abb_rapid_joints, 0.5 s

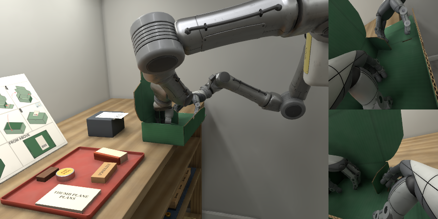R joints 10 17 -14 113 47 -63 36, 579 -97 888, -8 76 -65, 99 11 1, 66, tips 12 10 134, 25 91 135, 6 93 135, -11 93 131. L joints 69 49 -98 109 39 -30 48, 590 58 868, 0 0 -100, -57 82 0, 43, tips 14 -19 133, 25 -79 135, 7 -78 134, -11 -81 132. Torso joints 779. Base. Camera 126 950 1226, 45 -85 -26, -89 -46 -4
T_ROB_R: MoveAbsJ [9.7,17.4,-13.9,113.4,47.1,-63.2,35.8], vmax, fine, tool0;
T_ROB_R: g_MoveTo 65.8;
T_ROB_R: Set_thumb [11.9,9.9,133.8];
T_ROB_R: Set_index [24.9,91.1,135.2];
T_ROB_R: Set_middle [6.4,92.6,135.3];
T_ROB_R: Set_ring [-11.2,93.0,131.3];
T_ROB_L: MoveAbsJ [69.0,48.7,-98.4,109.2,38.6,-30.4,47.7], vmax, fine, tool0;
T_ROB_L: g_MoveTo 43.0;
T_ROB_L: Set_thumb [13.5,-19.3,133.1];
T_ROB_L: Set_index [24.9,-79.2,134.5];
T_ROB_L: Set_middle [6.6,-77.9,134.4];
T_ROB_L: Set_ring [-11.4,-80.6,131.5];
Set_torso [778.6];
Set_base [0.0,0.0,0.0];

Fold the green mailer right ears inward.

T_ROB_R: MoveAbsJ [9.2,19.6,-13.5,117.3,37.4,-68.0,41.6], vmax, fine, tool0;
T_ROB_R: Set_thumb [12.0,10.0,133.8];
T_ROB_R: Set_index [25.5,90.6,135.3];
T_ROB_R: Set_middle [6.4,92.7,135.3];
T_ROB_R: Set_ring [-11.3,93.3,131.3];
T_ROB_L: MoveAbsJ [66.6,47.9,-98.3,107.4,36.6,-29.7,47.6], vmax, fine, tool0;
T_ROB_L: g_MoveTo 28.0;
T_ROB_L: Set_thumb [14.5,-31.0,131.9];
T_ROB_L: Set_index [24.8,-74.6,134.5];
T_ROB_L: Set_middle [6.9,-77.5,134.7];
T_ROB_L: Set_ring [-11.4,-80.9,130.8];
Set_torso [777.1];
Set_base [-0.2,0.1,0.0];
